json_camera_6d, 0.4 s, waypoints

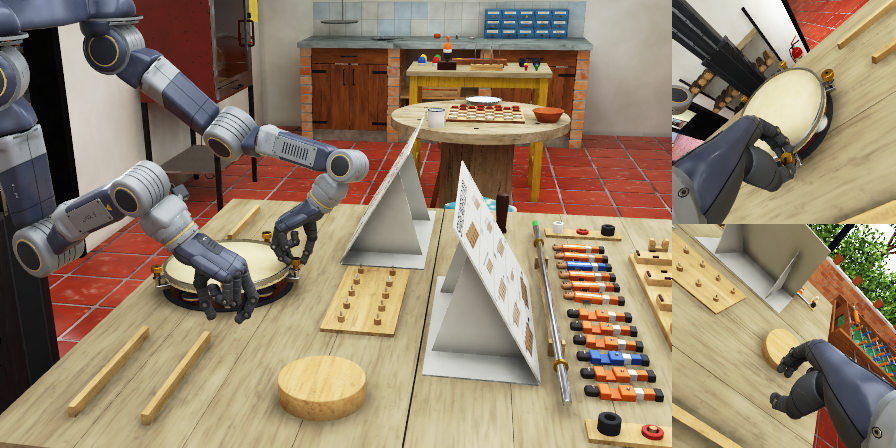R -175 140 1187, 1 94 33, 100 2 -9, 31, tips 15 24 125, 23 70 125, 6 70 125, -10 40 66, -21 39 60. L -83 71 1568, 1 94 33, 98 5 -17, 14, tips 15 -32 124, 24 -60 125, 6 -62 125, -10 -43 56, -22 -42 51. Base. Camera 654, -1 -94 -33
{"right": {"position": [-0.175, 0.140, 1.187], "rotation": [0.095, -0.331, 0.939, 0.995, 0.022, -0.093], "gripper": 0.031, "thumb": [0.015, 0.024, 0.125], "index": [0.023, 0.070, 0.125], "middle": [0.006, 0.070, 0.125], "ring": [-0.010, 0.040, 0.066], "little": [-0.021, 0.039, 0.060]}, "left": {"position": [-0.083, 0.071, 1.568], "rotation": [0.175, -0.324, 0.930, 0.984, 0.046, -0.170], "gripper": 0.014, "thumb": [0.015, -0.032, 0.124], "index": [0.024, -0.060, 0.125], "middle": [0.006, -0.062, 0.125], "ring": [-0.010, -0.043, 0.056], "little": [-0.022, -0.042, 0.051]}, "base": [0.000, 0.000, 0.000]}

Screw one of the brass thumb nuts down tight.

{"right": {"position": [-0.175, 0.140, 1.187], "rotation": [0.095, -0.332, 0.939, 0.995, 0.022, -0.092], "gripper": 0.031, "thumb": [0.016, 0.024, 0.125], "index": [0.023, 0.070, 0.125], "middle": [0.006, 0.070, 0.125], "ring": [-0.010, 0.040, 0.066], "little": [-0.021, 0.039, 0.059]}, "left": {"position": [-0.083, 0.071, 1.568], "rotation": [0.451, -0.297, 0.842, 0.892, 0.138, -0.430], "gripper": 0.001, "thumb": [0.015, -0.050, 0.118], "index": [0.022, -0.052, 0.122], "middle": [0.006, -0.053, 0.122], "ring": [-0.011, -0.042, 0.056], "little": [-0.022, -0.042, 0.051]}, "base": [0.000, 0.000, 0.000]}
